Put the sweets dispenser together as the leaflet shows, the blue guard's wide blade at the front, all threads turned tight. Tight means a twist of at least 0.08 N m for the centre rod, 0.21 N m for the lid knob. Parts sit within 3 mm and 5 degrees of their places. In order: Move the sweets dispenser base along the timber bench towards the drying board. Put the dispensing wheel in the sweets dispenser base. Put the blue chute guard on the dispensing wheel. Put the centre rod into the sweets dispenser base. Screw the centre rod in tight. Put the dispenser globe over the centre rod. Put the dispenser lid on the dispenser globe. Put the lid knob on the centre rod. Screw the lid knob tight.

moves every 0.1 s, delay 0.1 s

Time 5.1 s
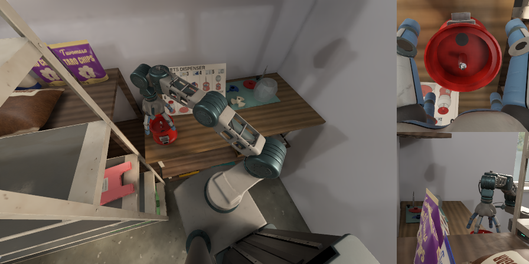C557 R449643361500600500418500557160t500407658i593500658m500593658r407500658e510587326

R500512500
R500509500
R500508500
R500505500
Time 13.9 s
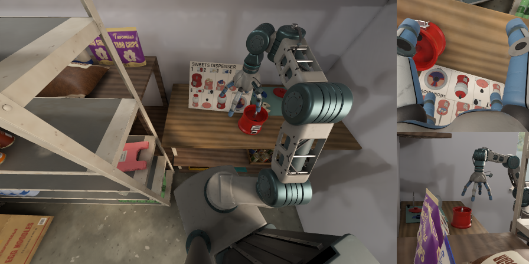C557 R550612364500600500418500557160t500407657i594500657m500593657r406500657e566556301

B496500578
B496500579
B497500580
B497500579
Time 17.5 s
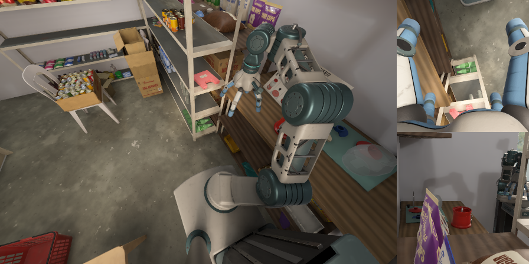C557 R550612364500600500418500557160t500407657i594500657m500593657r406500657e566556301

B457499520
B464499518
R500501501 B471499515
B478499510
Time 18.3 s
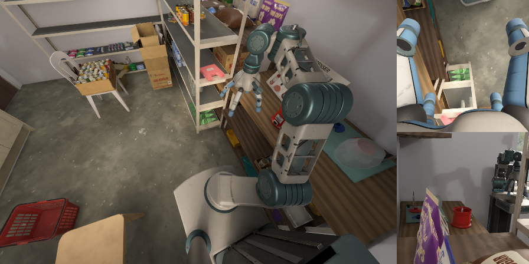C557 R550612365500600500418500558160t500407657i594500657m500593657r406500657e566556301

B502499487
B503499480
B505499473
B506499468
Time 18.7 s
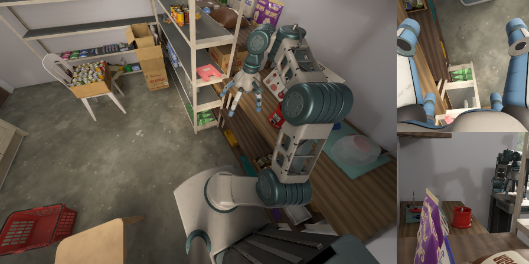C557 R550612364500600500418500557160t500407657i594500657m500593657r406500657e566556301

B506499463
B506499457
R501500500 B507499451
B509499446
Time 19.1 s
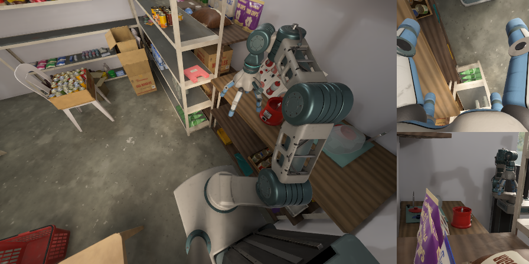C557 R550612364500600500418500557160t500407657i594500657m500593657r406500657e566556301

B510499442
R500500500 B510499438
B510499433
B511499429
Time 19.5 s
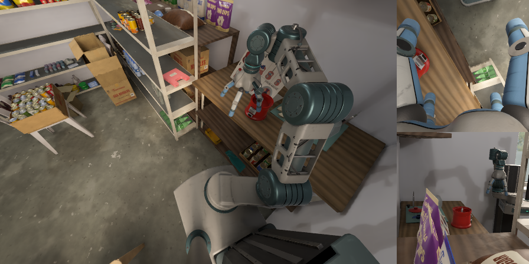C557 R551612364500600500418500557160t500407657i594500657m500593657r406500657e566556301

B511499426
B511499425
B512498422
B513498420
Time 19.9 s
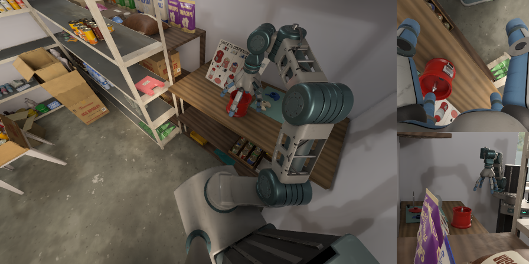C557 R551612364500600500418500557160t500407657i594500657m500593657r406500657e566556301

B512498419
B512498420
B512498418
R501500500 B512498419
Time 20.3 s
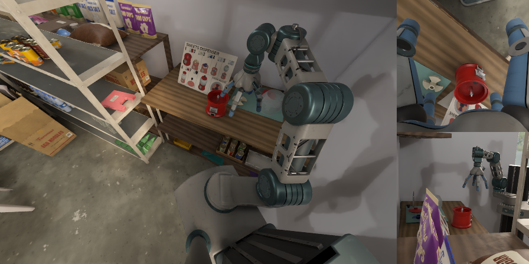C557 R551612364500600500418500557160t500407657i594500657m500593657r406500657e566556301

B512498420
B512498421
B512498423
B511498425
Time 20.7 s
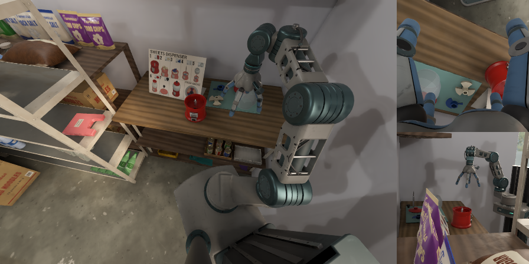C557 R551612364500600500418500558160t500407657i594500657m500593657r406500657e566556301

B511498428
B510498431
B509498435
R499500500 B509498438
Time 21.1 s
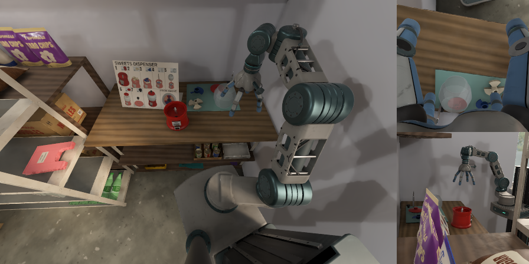C557 R551612364500600500418500558160t500407657i594500657m500593657r406500657e566556301

B509498442
B507498448
B506498453
B506498456
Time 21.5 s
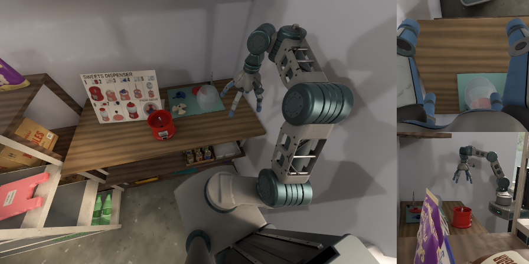C557 R551612364500600500418500558160t500407657i594500657m500593657r406500657e566556300

B505498462
B504498469
B503498474
R499500500 B502498480
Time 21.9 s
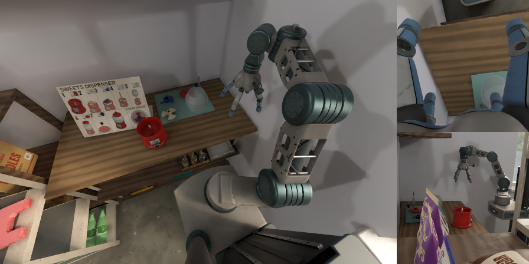C557 R551612364500600500418500557160t500407657i594500657m500593657r406500657e566556301

B501498486
hold
hold
hold
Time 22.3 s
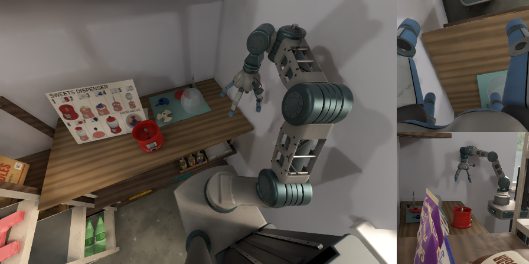C557 R550612364500600500418500558160t500407657i594500657m500593657r406500657e566556301

B502500500
B512500500
B527500501
B541500506
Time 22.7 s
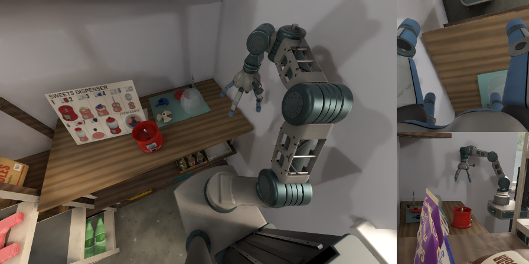C557 R550612365500600500418500557160t500407657i594500657m500593657r406500657e565556302

B548501511
B547501510
B540502509
B528502507
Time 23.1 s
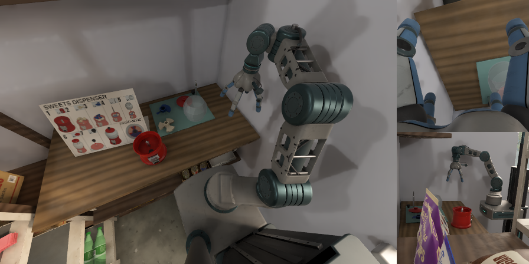C557 R550613364500600500418500557160t500407657i594500657m500593657r406500657e566556300

hold
hold
hold
hold
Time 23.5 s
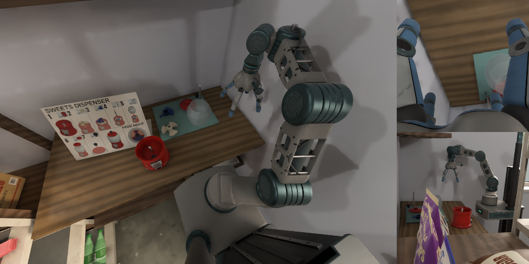C557 R550612364500600500418501557160t500407657i594500657m500593657r406500657e566556301

hold
hold
hold
hold
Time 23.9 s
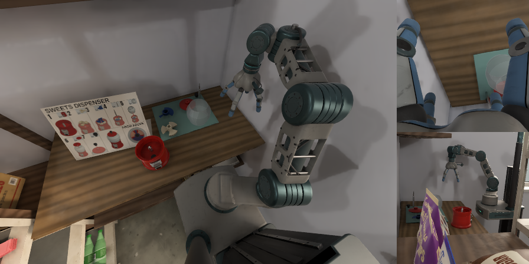C557 R550612364500600500418500557160t500407657i594500657m500593657r406500657e566556301

hold
R489504500t500513500i488500500m500488500r512500500 B500500500
R477508501
R461511501t500512500i489500500m500489500r511500500
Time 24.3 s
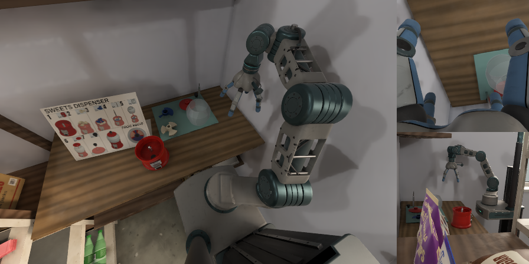C557 R549613364500600500418500558160t500410658i591500658m500590658r409500658e565557301

R449513501t500512500i490500499m500490499r510500499
R441514501t500512500i489500500m500489500r511500500
R437514502t500512500i489500500m500489500r511500500
R436515502t500512500i489500500m500488500r512500500
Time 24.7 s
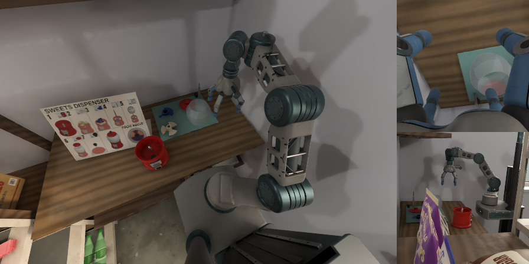C557 R529618365501600500418501558128t500428658i576500658m500575658r424500658e557562306

R437516502t500512500i489500500m500489500r511500500
R437517502500499501500t500512500i489500500m500489500r511500500
R438519502t500512500i489500500m500489500r511500500
R439521502t500512500i489500500m500489500r512500500
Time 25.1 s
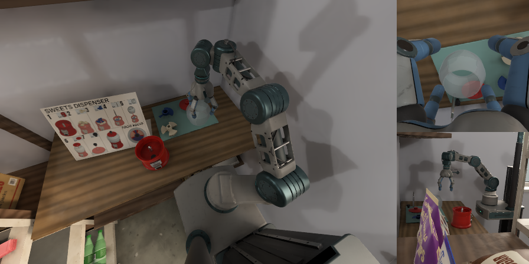C557 R501625367501600499418501557099t500443658i563500658m500562658r438500658e544569315

R440523501t500512500i489500500m500488500r512500500
R441526502t500512500i488500500m500488500r512500500
R443530502t500505500i488500500m500488500r512500500
R448532502t500504500i487500500m500489500r512500500
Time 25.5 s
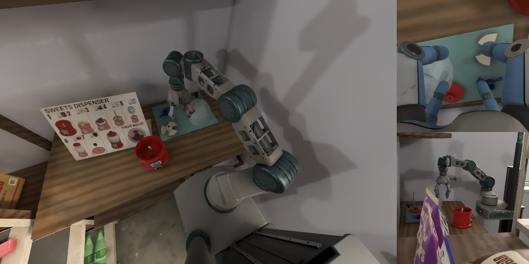C557 R475635368501600499418501557070t500459658i550500658m500548658r452500658e528578325

R455532502t500507498i491500498m500491498r509500498
R469528502t500502500i495500500m500495500r504500500
R483522502t500505499i491500498m500491498r509500498
R493511501t500498501i499500501m500500501r500500501
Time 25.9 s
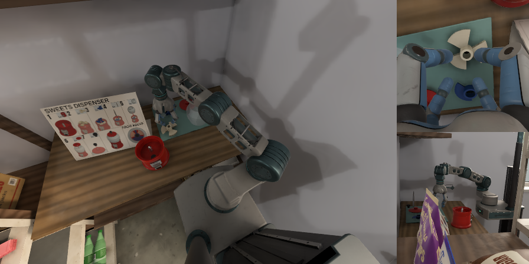C557 R456649368501600499418501557053t500465657i538500657m500537657r463500657e515591331

Ri501500500
Rm500503501r497500501
hold
R501500500
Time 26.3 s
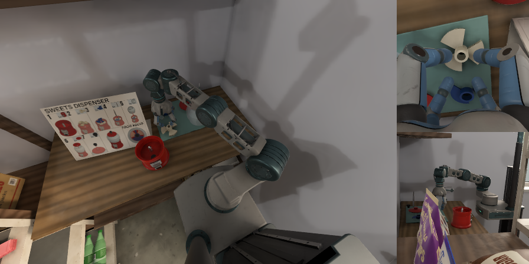C557 R454652369500600499418500557053t500464658i536500657m500536658r464500658e513595332

hold
R501505500
R503514500
R504522499
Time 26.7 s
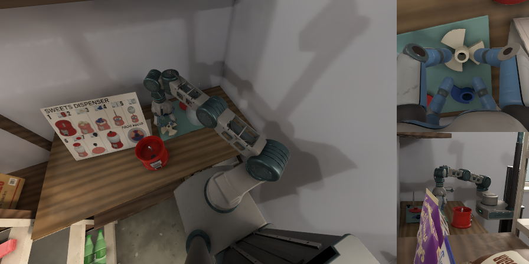C557 R455652369500600500418500557054t500463658i537500657m500536658r464500658e513596332

R503526499
R501524500501499500500
R500518500
R500512500
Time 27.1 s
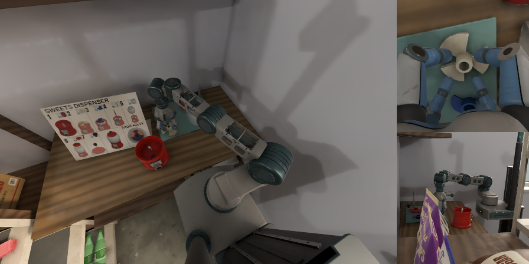C557 R456662368500600500417500556054t500463658i537500657m500536658r464500658e514606331

R500509500
R500507500
hold
hold
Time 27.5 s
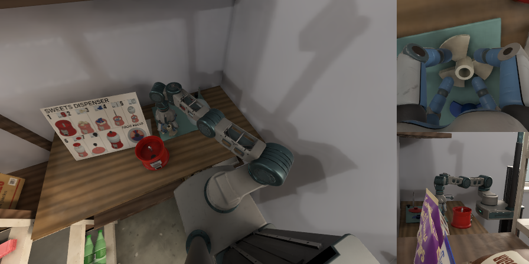C557 R456667369500600500417500556054t500463658i537500657m500536658r464500658e514611330

hold
Rt500505500i496500500m500494500r506500500
hold
Rt500506500i496500500m500494500r506500500
Rt500506500i496500500m500494500r506500500
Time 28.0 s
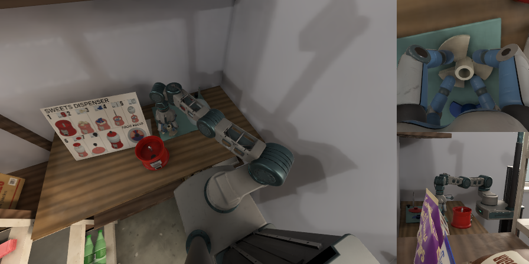C557 R456667369500600500417500556045t500468658i534500657m500532658r468500658e514611330

Rt500505500i496500500m500494500r506500500
Rt500506500i496500501m500494500r506500500
Rt500506500i496500501m500494500r506500500
Rt500506500i495500500m500494500r506500500
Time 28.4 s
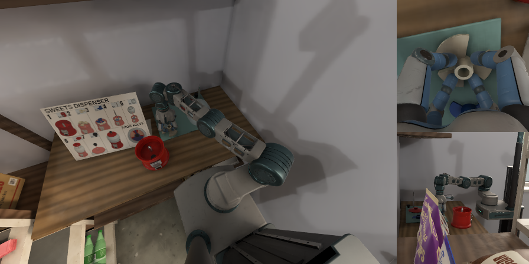C557 R456667369500600500417500556031t500475658i529500658m500525658r475500658e514611330

Rt500501500i494500500m500499500r506500500
Ri494500499m500499499r501500499
R500501500i494500500r500500499
Rt500506498i495500498m500491497r508500497
Rt500509497i491500496m500487495r514500495
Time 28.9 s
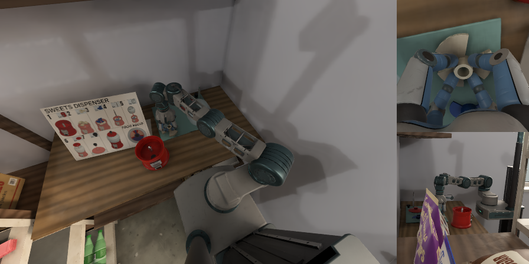C557 R456667369500600500417500556029t500476658i524500658m500524658r477500658e514611331

Rt500509496i490500495m500486495r515500494
R500495500i490500495
R500486500
R499472499500501500500
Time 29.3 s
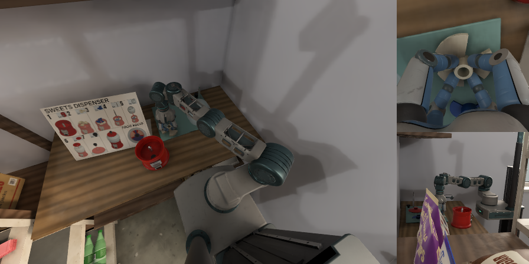C557 R456665368500600500417500556026t500478658i523500658m500523658r478500658e514610330

R499457497500502500500
R497445492500503500500t500509496i488500494m499485493r515500493
R495438485500505500500t500510496i487500494m499484492r517500492
R491443472500507500500t500511495i486500493m499482491r518500491
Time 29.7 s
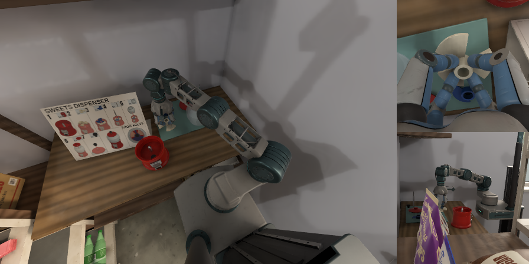C557 R455646366500600500419500559026t500478657i523500657m500523658r478500658e514594330

R488454459500508500500
R484469447500507500500
R481482439499507500500m499483492
R480492437499507500500
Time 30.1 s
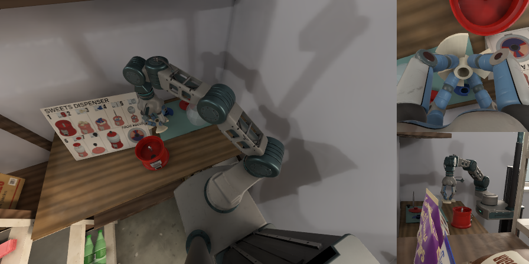C557 R448629347500600501426499568025t500478657i523500657m500522658r479500658e514574321

R481499440500506500500
R486506452e491508482
R491513469500501500500
R495513486
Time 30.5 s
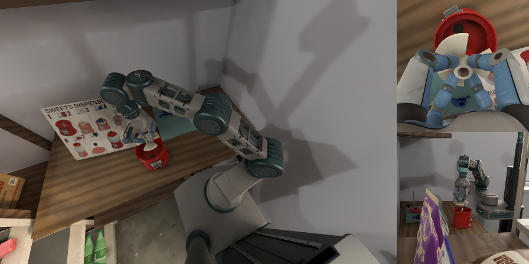C557 R441629325500600501431499573025t500478657i523500657m500523658r479500658e510574310

R499507495499500500500m499483492
Rm499483492
Rm499483492
Rm499483492
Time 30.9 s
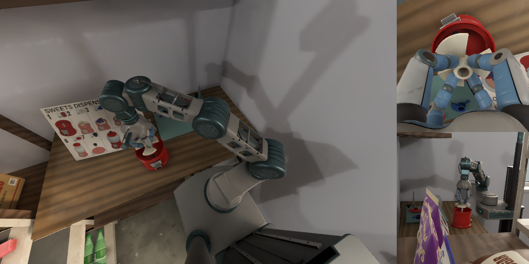C557 R440632322500600500432500573025t500478657i523500657m500523658r479500658e509576308

Rm499483492
R499498501m498483492
R498495502m498482492
R497494503m498482492
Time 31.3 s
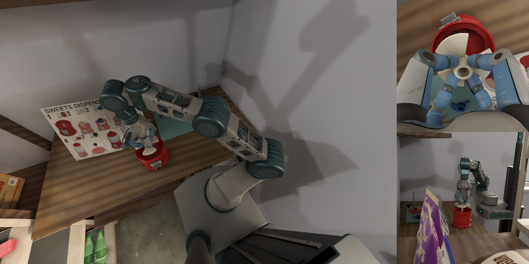C557 R440631322500600500431500573025t500478657i523500657m500523658r479500658e509575308

R497494503500501500500m498482492e499494500
R498495502m498482492e500495496
R498496501m498482492e500491495
R498497501m498482492e501484499
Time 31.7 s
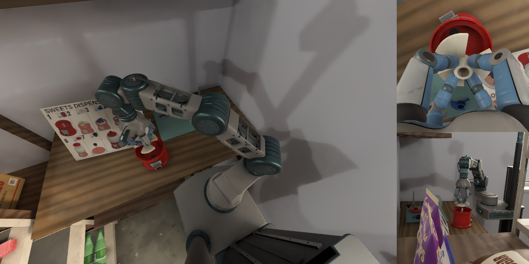C557 R439629324500600500432500573025t500478657i523500657m500523658r479500658e509573309

R498497502m498482492e502479505
R499497502m498482491e501476509
R499498501500501500500m498482491e500474511
Rm498482491e499475511
